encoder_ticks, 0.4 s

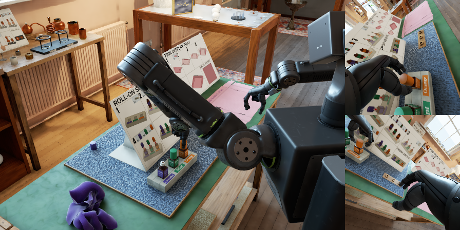R joints 104 32 -100 113 72 -56 49, 491 3 1071, 0 0 -100, 77 64 0, 41, tips 12 13 105, 20 66 106, 6 67 106, -8 34 55, -18 33 50. L joints -34 134 0 131 25 -26 108, 444 284 974, 0 -1 -100, -99 12 0, 39, tips 12 -13 105, 20 -65 106, 5 -65 105, -9 -34 55, -18 -33 48. Torso joints 760. Base. Camera -500 443 1678, 85 -10 -52, -12 -99 0
3227,2411,907,3329,2869,1411,2611,41,12,13,105,20,66,106,6,67,106,-8,34,55,-18,33,50,1664,3574,2050,3537,2336,1751,3277,39,12,-13,105,20,-65,106,5,-65,105,-9,-34,55,-18,-33,48,760,0,0,2048

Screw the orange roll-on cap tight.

3227,2411,907,3330,2867,1412,2612,42,12,13,105,20,66,106,6,67,106,-8,34,55,-18,33,50,1514,3581,2292,3559,2623,1317,3522,30,13,-18,105,20,-60,106,5,-60,105,-9,-34,56,-18,-33,50,761,0,0,2048
